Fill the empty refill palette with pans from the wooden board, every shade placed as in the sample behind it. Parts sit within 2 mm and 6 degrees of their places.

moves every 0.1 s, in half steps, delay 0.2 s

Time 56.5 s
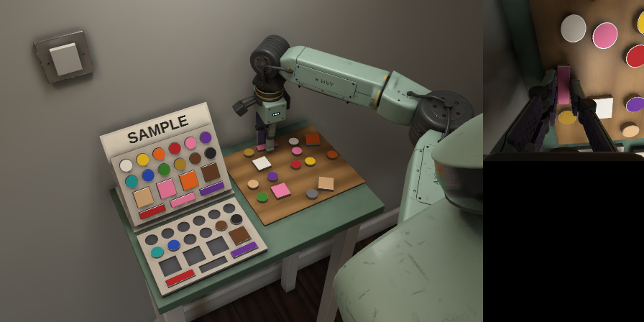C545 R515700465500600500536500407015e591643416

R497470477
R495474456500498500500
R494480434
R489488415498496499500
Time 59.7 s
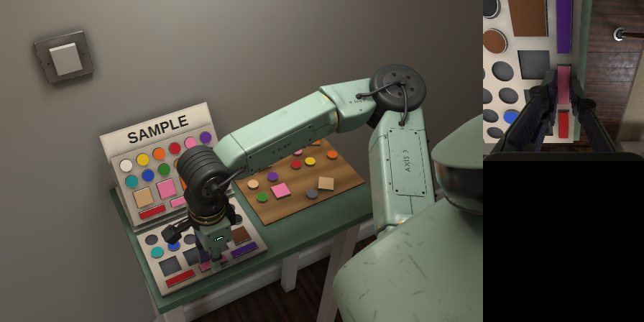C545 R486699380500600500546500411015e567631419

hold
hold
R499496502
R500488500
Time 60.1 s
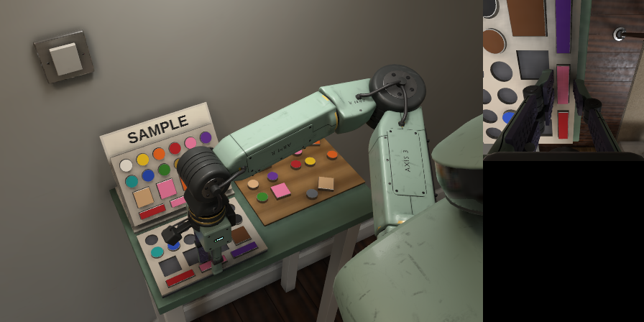C545 R486699380500600500546500411025e567631419

R506478506500502500523
R519474515500506500500
R535478532500510500500
R552484546500514500500
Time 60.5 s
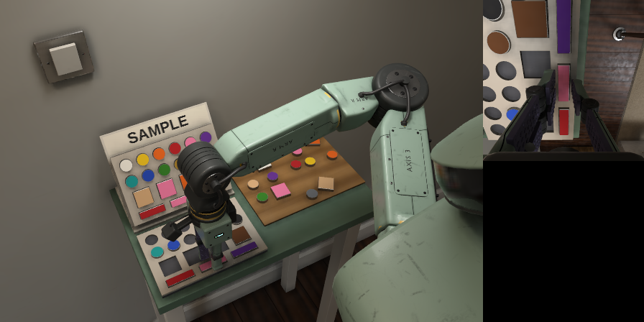C545 R486696381500600500545500411022e568630419

R567490559500520500500
R576496569500522500500
R583500573501524498500
R583502573501524498500
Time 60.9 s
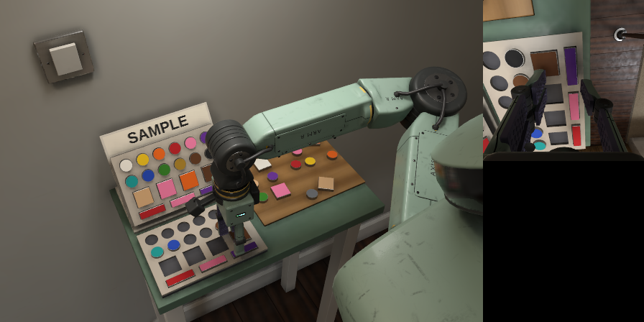C545 R498693391499600500535500406044e583630416

R584500574501524498500
R581500572500524500500
R582500575500524500500
R583500576501524498500
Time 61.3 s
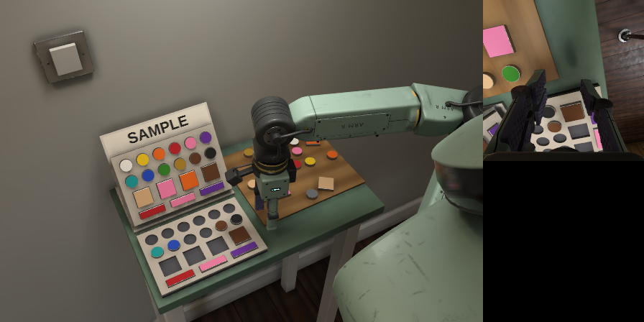C545 R516693406500600500518500402044e604633407

R583500573501524498500
R583500576501524498500
R579504571501522498500
R568510562501520498500
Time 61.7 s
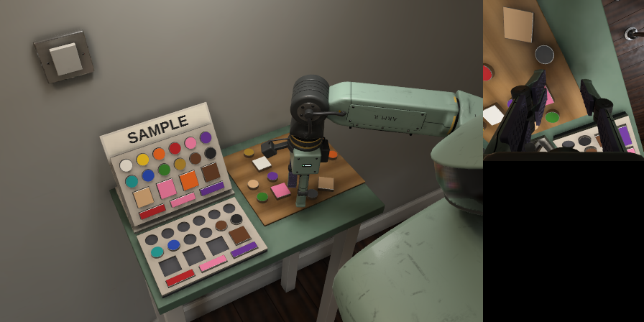C545 R535693423499600499499499400044e621637395

R552514546501516498500
R533516531501510498500
R520512518501506498500
hold
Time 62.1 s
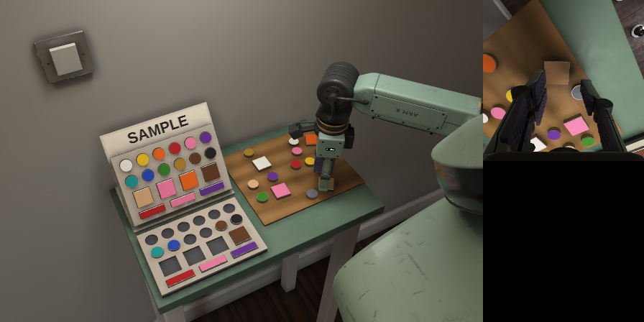C545 R546695432500600499488499401044e626639391

hold
hold
hold
R500510500
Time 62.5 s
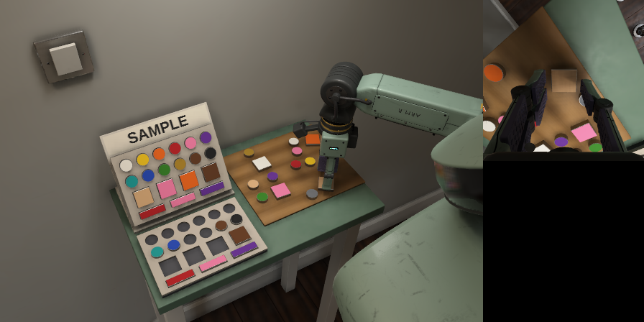C545 R548696434500600500486500401044e626639390

R500518500
R499520502
R499514502502500501486
R500508500
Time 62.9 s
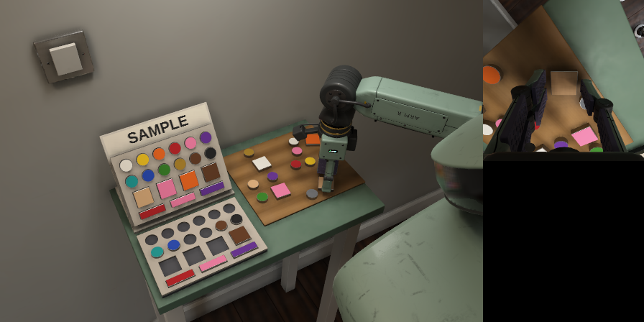C545 R548698434500600500486500401044e627640390

hold
hold
hold
hold
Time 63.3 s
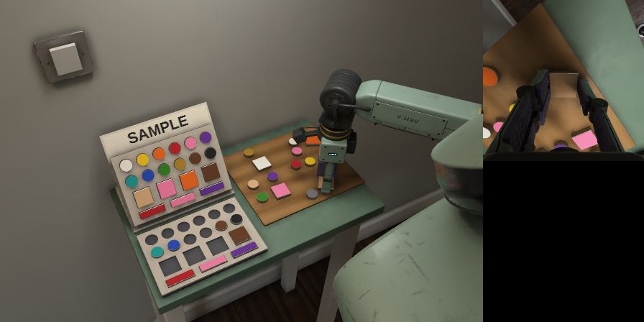C545 R548700434500600500486500401035e627641390

R500498500500500500491
R500488500
R498478499500498500500
R488470493500492500500
R477470484498482499500
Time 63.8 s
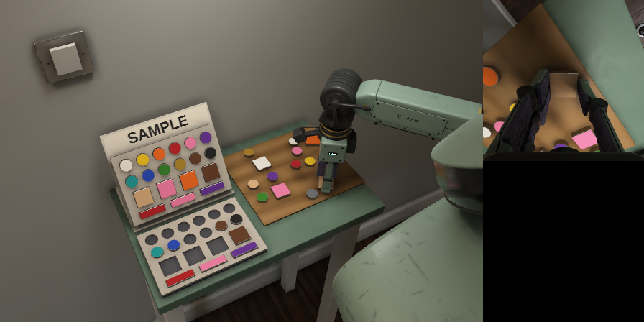C545 R548699434500600500486500401035e627641390

R459476472498468499500
R444484461500458500500e474504529
R432492454500448500500e465506537
R425498450499442502500
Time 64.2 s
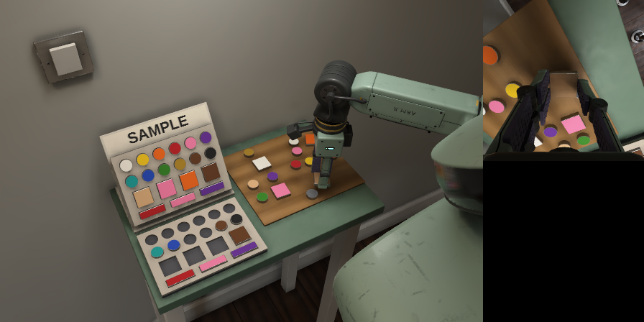C545 R541693430500600500503500400035e623638394

R421500448499440502500
R421500445500442500500
R419500444500440500500
R421500448499440502500
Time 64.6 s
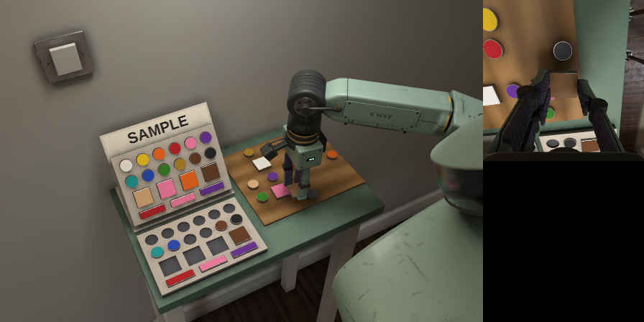C545 R526692420500600500543500410035e612639404

R420500447497440501500
R422500446500440500500
R422500446500440500500
R421500448499440502500
